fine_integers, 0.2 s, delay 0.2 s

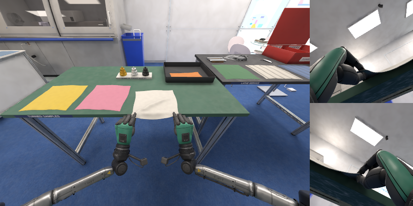R 538 -98 13, 99 16 -1, 1 1 100, 0, tips 14 39 124, 17 51 125, 6 44 66, -9 40 59, -21 40 53. L 533 100 16, 99 -17 -1, 0 0 -100, 0, tips 14 -38 125, 17 -50 125, 6 -44 64, -10 -41 57, -21 -41 51. Base. Head 0 28. Camera 190 0 396, 75 0 -66, 0 -100 0
53809,-9842,1265,11278,13364,13154,0,1391,3880,12443,1667,5090,12544,634,4394,6606,-947,4016,5888,-2111,3954,5313,53258,10001,1615,-11231,13416,-13297,0,1433,-3794,12539,1680,-5002,12521,647,-4375,6400,-952,-4080,5735,-2131,-4059,5149,0,0,0,-8,4902

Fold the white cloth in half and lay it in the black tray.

55556,-10116,6317,12126,14030,12803,0,1673,5744,11703,1952,3281,11763,635,4496,6316,-1047,4116,5688,-2126,4106,5150,54983,10226,6775,-12099,14025,-12774,0,1712,-6005,11689,2068,-3077,11643,646,-4475,6277,-1014,-4329,5580,-2102,-4081,5101,1,3,0,1,4902
